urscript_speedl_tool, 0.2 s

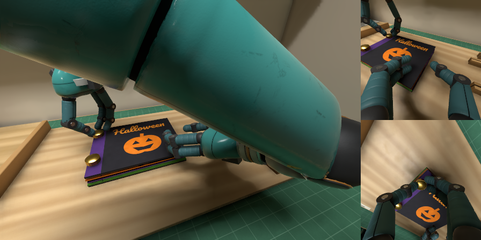R -199 190 289, 0 100 -1, 38 1 92, 14, tips 0 -13 142, 12 15 145, -12 20 146. L 0 191 271, -67 37 65, 70 1 71, 38, tips 0 28 146, 12 -27 147, -12 -27 146. Base. Head -19 30. Camera 246, 0 50 87, 100 0 0

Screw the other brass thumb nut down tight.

speedl(in_tool([0.000, 0.000, 0.000, 0.00, 0.00, 0.00]), a=5) # right
rq_move(172) # right
set_thumb([0.000, -0.031, 0.002]) # right
set_index([0.000, 0.012, 0.000]) # right
set_middle([0.000, 0.007, -0.001]) # right
speedl(in_tool([0.000, 0.000, 0.000, 0.00, 0.00, 0.00]), a=5) # left
rq_move(174) # left
set_thumb([0.000, 0.000, 0.000]) # left
set_index([0.000, 0.000, 0.000]) # left
set_middle([0.000, 0.000, 0.000]) # left
set_base([0.000, 0.000, 0.00])
set_head([0.00, 0.00])
